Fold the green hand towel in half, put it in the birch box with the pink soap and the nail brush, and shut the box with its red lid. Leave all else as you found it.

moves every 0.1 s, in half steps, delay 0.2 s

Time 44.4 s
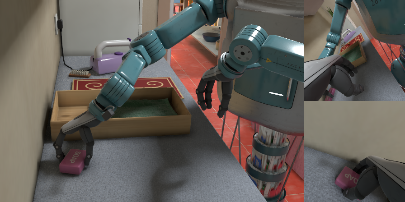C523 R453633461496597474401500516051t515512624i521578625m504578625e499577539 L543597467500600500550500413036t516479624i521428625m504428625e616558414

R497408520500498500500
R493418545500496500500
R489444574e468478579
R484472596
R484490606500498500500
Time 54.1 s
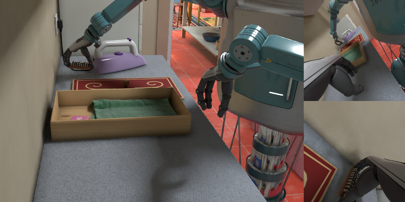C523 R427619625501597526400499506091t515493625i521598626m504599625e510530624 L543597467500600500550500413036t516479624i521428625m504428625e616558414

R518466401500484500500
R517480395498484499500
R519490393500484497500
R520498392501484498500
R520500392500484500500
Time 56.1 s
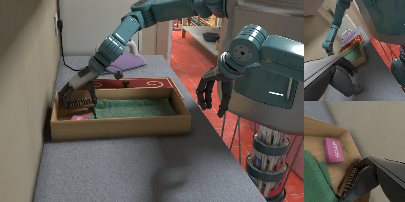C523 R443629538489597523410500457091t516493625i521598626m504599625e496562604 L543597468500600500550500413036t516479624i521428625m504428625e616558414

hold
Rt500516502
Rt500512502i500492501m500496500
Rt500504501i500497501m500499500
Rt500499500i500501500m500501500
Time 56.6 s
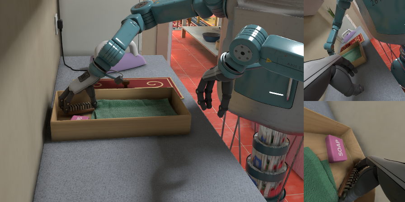C523 R443632538489597523409500457091t516493625i521598626m504599626e496563603 L543597467500600500550500413036t516479624i521428625m504428625e616558414

Rt500499500i500501500m500501500
Rt500499500i500502500m500502500
Rt500498500i500502500m500503500
Ri500504499m500506500
Rt500498500i500504499
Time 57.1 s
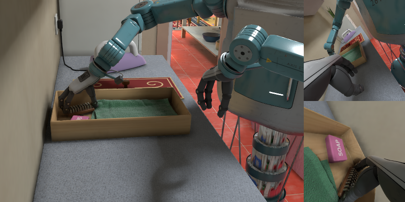C523 R443632538489597523409500457095t516491624i521601626m504600626e496563603 L543597467500600500550500413036t516479624i521428625m504428625e616558414

hold
hold
Rt499499500
hold
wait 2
R500498500
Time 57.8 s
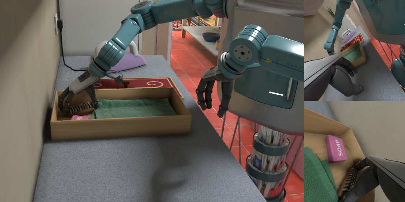C523 R443632538489597523409500457096t515488623i521604625m504606626e496563603 L543597467500600500550500413036t516479624i521428625m504428625e616558414

R500486500
R500472500
R500458500
R500450500
R500456500
R500468500
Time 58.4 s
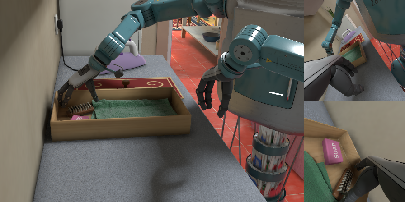C523 R443625538489597523409500457096t515488623i521604625m504606626e496561604 L543597467500600500550500413036t516479624i521428625m504428625e616558414

R499484502
hold
hold
R514500491500502497500t500504502i500498501m500498500
R531500479498506496500t500510502i500492501m500492500
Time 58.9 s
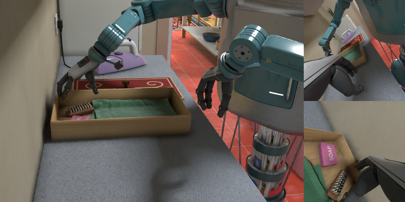C523 R442619538489597523409500458096t515488623i521604625m504606626e496558605 L543597467500600500550500413036t516479624i521428625m504428625e616558414

R547500468498510493500t500513501i500489501m500489500
R558500461496512492500t500511500i500489500m500489500
R566500457496514489500t500509499i500491499m500489500
R570500455494514488500t500502500i500500499m500498500
R568502454494514488500t500505500i500498500m500497500e491522466
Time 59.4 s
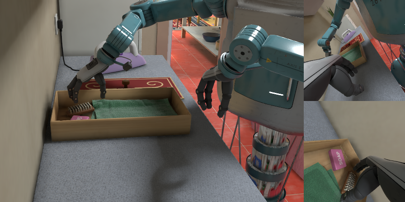C523 R456619530497598521406505466072t515504625i521589626m504592626e494563600 L543597467500600500550500413036t516479624i521428625m504428625e616558414

R567504455496514489500t500503500i500498500m500498500
R557516458496510492500t500504500i500495500m500495500
R546528462498508493500m500495500
R529540472t500504500i500498500m500499500
R515544481t500511499i500494500m500497499
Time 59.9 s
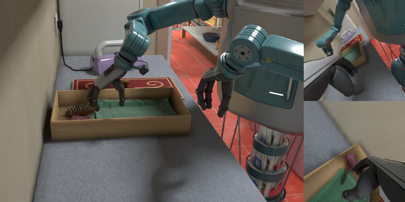C523 R471622519507598517404511475063t515508625i521586625m504587626e493568592 L543597467500600500550500413036t516479624i521428625m504428625e616558414

R506538489t500501500i500498500m500499500
R502530497t500497500i500501500
R501524498
R500522500
R500514500
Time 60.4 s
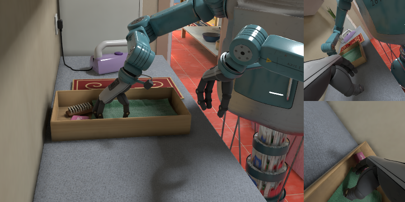C523 R474631516509598517404512476058t515511625i521583625m504585625e494575587 L543597467500600500550500413036t516479624i521428625m504428625e616558414

R500506500
R495502504
R488502509
R483502515m500499500
R478502519
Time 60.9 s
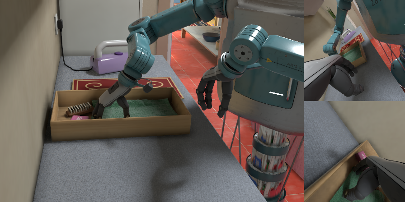C523 R474633516508598517404512476059t515510624i521584625m504585626e495576587 L543597467500600500550500413036t516479624i521428625m504428625e616558414

R477502520
R478502519
R481502515i501502500m500501499
R485502513
hold
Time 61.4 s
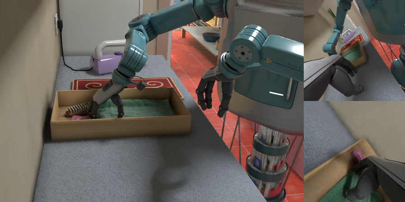C523 R468633520508598516404512476059t515510624i521583625m504584625e495573591 L543597467500600500550500413036t516479624i521428625m504428625e616558414

R496500505i500502500m500501500
R498492503
R498478503m500500501
R498462506
R497450513i499499500
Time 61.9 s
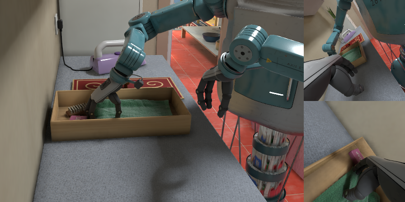C523 R467632522508598517404512476060t515510624i522585625m504584625e495572592 L543597467500600500550500413036t516479624i521428625m504428625e616558414

R493446522e493462525
R491448531i500499500
R492458534
R491468531
R495484519
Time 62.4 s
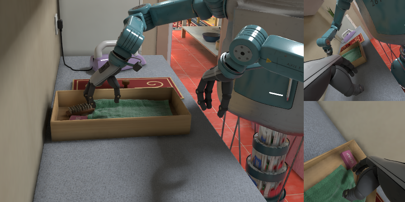C523 R465619527508598517404512476060t515510624i521584625m504584625e493565597 L543597467500600500550500413036t516479624i521428625m504428625e616558414

hold
R500500500
hold
R497500500t500503500i500497500m500497500
R490500507499506502500t500505500i500495500m500495500
R480498513496514502500i500495500m500495500
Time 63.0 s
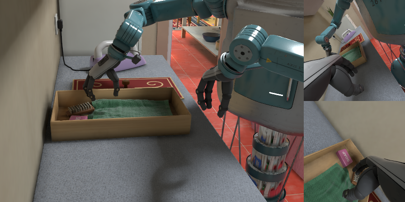C523 R465616531508598517404512476060t515510624i521584625m504584625e494561601 L543597467500600500550500413036t516479624i521428625m504428625e616558414

R467496520494522505500t500504500i500495500m500495500
R457496527494530508500t500504500i500495500m500495500
R451496531494534508500t500504500
R449496534492536507500t500501500i500499500m500499500
R448496536491536508500t500506499i500496499m500497499
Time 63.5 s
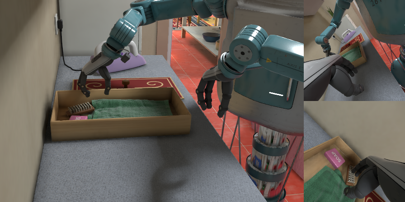C523 R455615536507599510400507497044t516517625i521576625m504576626e495559603 L543597467500600500550500413036t516479624i521428625m504428625e616558414

R447496533493536510500t500501500i500499500m500499500
R453496529494532508500t500506499i500496499m500498499
R458496526494528508500t500499500i500501500m500501500
R469496521495522506500
R479498514496516505500i500502501
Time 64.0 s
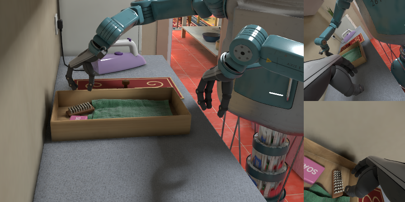C523 R443614543502600502403502525037t516521624i521573625m504574625e495559604 L543597467500600500550500413036t516479624i521428625m504428625e616558414

R488500506499508502500
R496500502
R500498500500500500500
hold
R501500498t500502500i500497500m500498500
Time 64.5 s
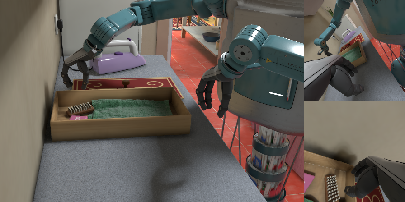C523 R439614546500600500406500534041t515519624i521575626m504575625e495560603 L543597467500600500550500413036t516479624i521428625m504428625e616558414

R510504487500494500500t500505500i500495500m500496500
R522508474500488500500i500495500m500496500
R536512460500480500500t500501500i500498500m500500501
R547514448500474500500t500506499i500495499m500498500
R555518438500470500500t500499500i500499500m500499500
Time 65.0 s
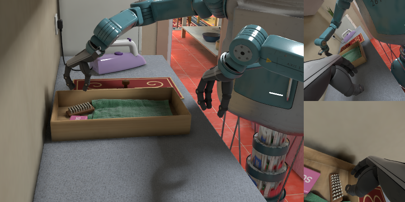C523 R442615542500600500404500529032t516523624i521570626m504571625e495560603 L543597467500600500550500413036t516479624i521428625m504428625e616558414

R558518434500468500500t500505499i500496499m500497499e496516482
R559520432500466500500t499499501i500502500m500499500e495518476
R557522435500468500500t500502500i500499500m500499500e497522475
R548530446498476499500t500498501i500503501
R537536458498486499500
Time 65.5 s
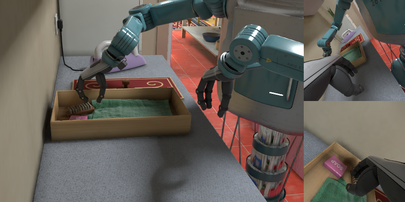C523 R457620525499600500400499500028t515526624i521567625m504569625e494565599 L543597467500600500550500413036t516479624i521428625m504428625e616558414

R526540472
R517542481500498500500
R510536490
R504528495
R500524500
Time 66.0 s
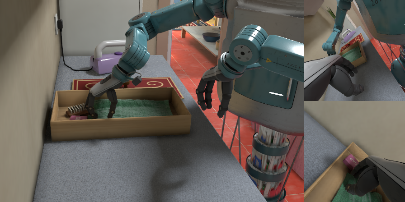C523 R465630517500600500400500491030t515524625i521569626m504569625e495572593 L543597467500600500550500413036t516479624i521428625m504428625e616558414

R500522500
R500514500
hold
hold
R503504500t500506500i500494500m500496501
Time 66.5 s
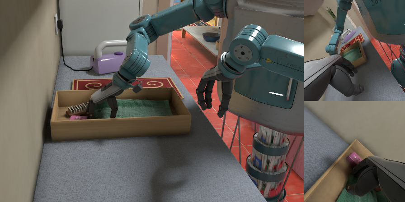C523 R465634516500600500400500491030t515524625i521569626m504569625e496575592 L543597468500600500550500413036t516479624i521428625m504428625e616558414

R507504500
R509504502t500506500i500493500m500495500
R509504502t500505500i500493500m500494500
R506504502t500505500i500493500m500494500
R506504502t500505500i500493500m500494500
R507504500t500505500i500493500m500494500
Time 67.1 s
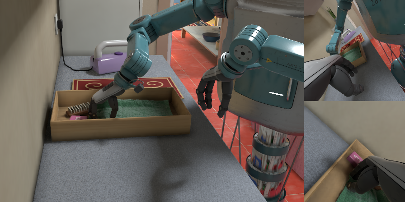C523 R466634516499600500400499491017t515531625i521562626m504563626e496575592 L543597467500600500550500413036t516479624i521428625m504428625e616558414

R509504502t500506499i500492499m500494499
R509504502t500507499i500490498m500494499
R508506503t501505499i500495498m500494499
R506504502t502502500m500495500
R506504502m500494500
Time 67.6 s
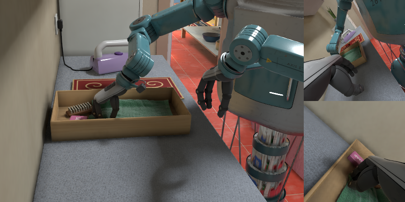C523 R468634516499600500400499491006t513535625i522555627m504555625e496575592 L543597467500600500550500413036t516479624i521428625m504428625e616558414

Rt502502499m500494499
R504504501t503510497i499493498m500497498
R508502493t504525492i498485494m501493496
R514500485t506536484i497478489m501489493
R517498478t507539482i497475487m501487493
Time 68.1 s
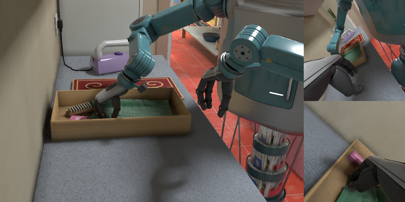C523 R469634517500600500400499491002t513533625i521549625m504551626e496575592 L543597467500600500550500413036t516479624i521428625m504428625e616558414

R518494476
R513484483
R504476495t507538481
R493472510
R485470519
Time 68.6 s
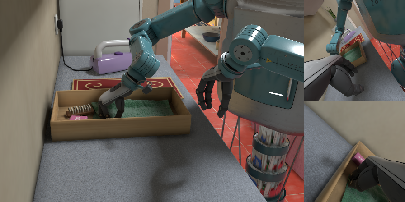C523 R473632512500600500400500491000t512535625i521549625m504552626e496577588 L543597467500600500550500413036t516479624i521428625m504428625e616558414

R485472519
R489476514
R496486509
hold
hold
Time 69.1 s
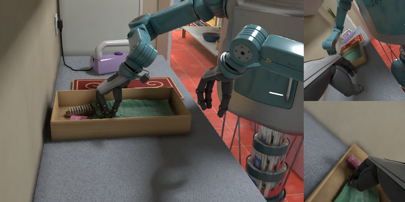C523 R470625515500600500400500491000t512535625i521549625m504552626e495573592 L543597468500600500550500413036t516479624i521428625m504428625e616558414

hold
hold
R493504515
R487508530
R485512539e503474535
R486516537
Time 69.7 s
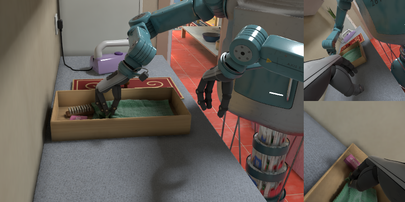C523 R469625518500600500400500491000t512535625i521548625m504552626e495572593 L543597467500600500550500413036t516479624i521428625m504428625e616558414

R491520526
R496526512
R498528499
R499526494
hold
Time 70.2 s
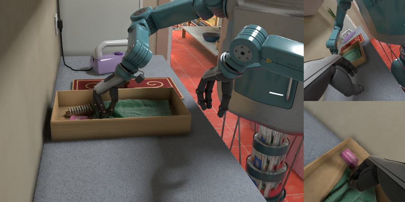C523 R467630524500600500400500491000t512535625i521548625m504552626e496569599 L543597467500600500550500413036t516479624i521428625m504428625e616558414

hold
R500502500
hold
hold
hold
R498500499t507534485i497480490m501490494
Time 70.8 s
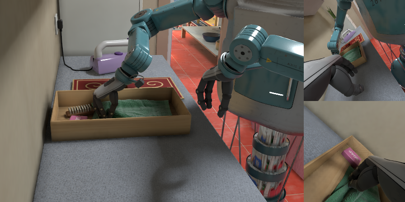C523 R467633524500600500400500491000t512535625i521548625m504552626e496570598 L543597467500600500550500413036t516479624i521428625m504428625e616558414

R496500499t504514494i499500499m500503498
R493500500t503491500i500519501m500516500
R493502500t503482500i500524500m500521500
R493500500t503479500i499522499m501520499
R496500499t501483499i499518498m501516499
R496500499t501489499m501510499
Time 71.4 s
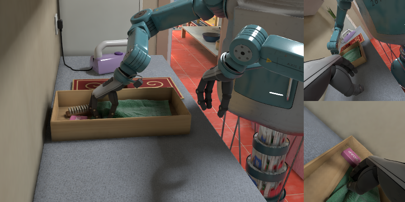C523 R465633524500600500400500491027t515526625i521567626m504568625e496570598 L543597467500600500550500413036t516479624i521428625m504428625e616558414

R496500499t500495499i500501500m500503500
R496500499t500505500i501500501m499503500
Rt500516499i501494500m499497500
R500490500t501527496i500487499m500493500
R500474500t502533490i499480496m500489498
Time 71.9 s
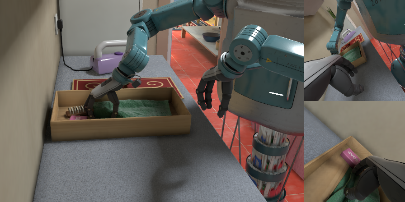C523 R464633524500600500400500491048t516516624i521578625m504580624e496570598 L543597467500600500550500413036t516479624i521428625m504428625e616558414

R500456500t502522493i499486497m500491498
R499444504t499480505i500509502m500502502
R489444517
R478452536
R464466560m500501500
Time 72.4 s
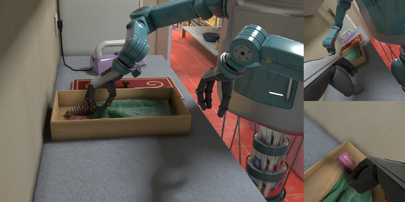C523 R463622525500600500400500491029t516528623i520571625m504574625e495565600 L543597467500600500550500413036t516479624i521428625m504428625e616558414

R453478578
R452490579
R458496568
R471500548
R484500528
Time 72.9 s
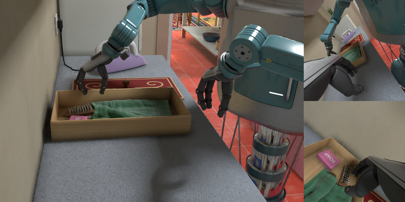C523 R453616541500600500400500491040t515519625i521574625m504574625e498553611 L543597468500600500550500413036t516479624i521428625m504428625e616558414

hold
R498500503
hold
R500500500
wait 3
R501502498
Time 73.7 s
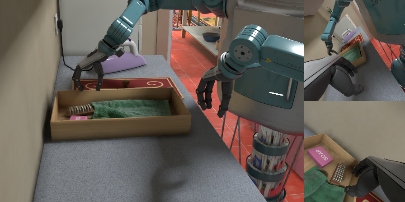C523 R450616546500600500400500491040t515519625i521574625m504574625e500548615 L543597467500600500550500413036t516479624i521428625m504428625e616558414

hold
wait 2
R509492514
R517486533500498500500
R529488555
R539492570500498500500
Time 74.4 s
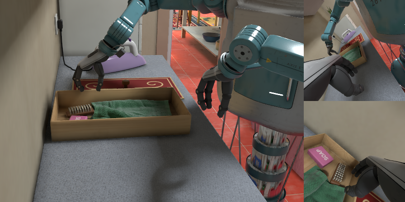C523 R451616547500600500400500491040t515519625i521574625m504574625e501546616 L543597467500600500550500413036t516479624i521428625m504428625e616558414

R545494582500496500500e549410535
R548498589e557414534
R548500592501496498500
R550502593501496498500
R548504592500496500500
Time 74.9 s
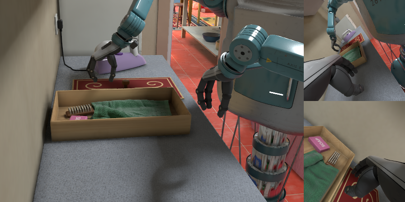C523 R461614566499600500401499488040t515519625i521574625m504574625e512525625 L543597467500600500550500413036t516479624i521428625m504428625e616558414

R549508590500496500500
R545512582501496498500
R538514572
R527512553500498500500
R520508536500498500500
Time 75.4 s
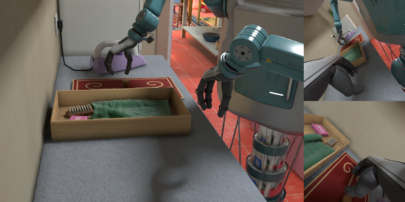C523 R474616590499600500401500484040t515519625i521574625m504574625e528512631 L543597468500600500550500413036t516479624i521428625m504428625e616558414

R511506518
hold
hold
hold
hold
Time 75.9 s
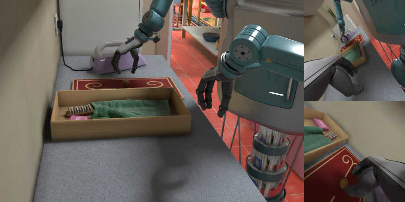C523 R478618599500600500401500483040t515519625i521574625m504574625e535513634 L543597467500600500550500413036t516479624i521428625m504428625e616558414

hold
R500518500
R500538500
R499552502
R498554499
R498548499
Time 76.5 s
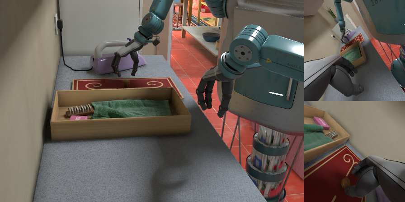C523 R478623599500600500401500483040t515519625i521574625m504574625e533519635 L543597467500600500550500413036t516479624i521428625m504428625e616558414

R500538500
R502522501
hold
hold
hold
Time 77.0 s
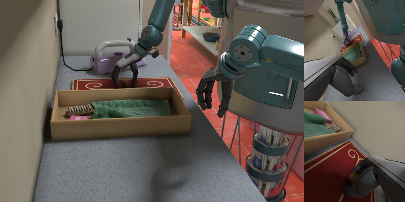C523 R478633599500600500401500483040t515519625i521574625m504574625e530526636 L543597467500600500550500413036t516479624i521428625m504428625e616558414

Rt500507500i501495500m500495500
hold
Rt500507500i500495500m500495500
Rt500506500i500495500m500495500
Rt500505500i500495500m500495500
Rt500505500i500495500m500495500
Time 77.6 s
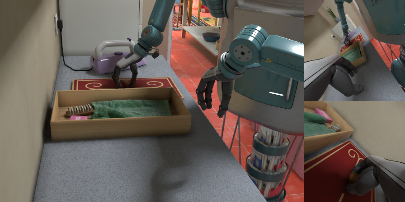C523 R478633599500600500401500483026t515527625i521568625m504568625e530526636 L543597467500600500550500413036t516479624i521428625m504428625e616558414

Rt500505500i500495500m500495500
Rt500500499i500495500m500495500
R498500499i500495500m500495500
Ri500500499m500495500
Ri500501500m500495500
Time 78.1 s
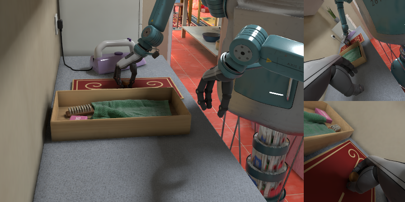C523 R478633599500600500401500483017t515530625i521562626m504561625e530526636 L543597467500600500550500413036t516479624i521428625m504428625e616558414

Rm500495500
Rm500495500
Rm500495500
Rt500504500i500496499m500500499
Rt500504499m500501499
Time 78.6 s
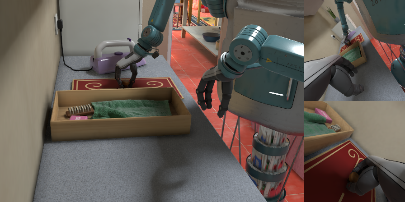C523 R478633599500600500401500483014t515529624i521563626m504553626e529526636 L543597467500600500550500413036t516479624i521428625m504428625e616558414

Rt500505499i500496499m500500499
hold
Ri499496499
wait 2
R500484500
R500464500
R500444500
R500430500t500505499
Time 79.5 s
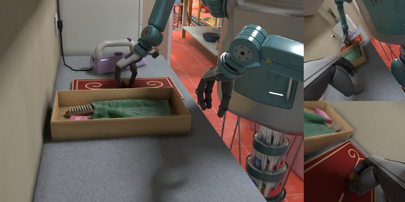C523 R478632599500600500401500483012t515531624i521561625m504553625e530525636 L543597468500600500550500413036t516479624i521428625m504428625e616558414

R500426500i500496499
R500430500t501506499i500495499m500499500
R500446500
R500462500m500498499
R500480500
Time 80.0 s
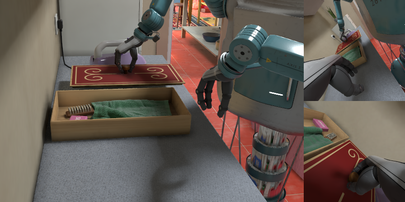C523 R478615599500600500401500483011t515531624i521561626m504553625e536510633 L543597467500600500550500413036t516479624i521428625m504428625e616558414

hold
hold
hold
R500498480
R499500459
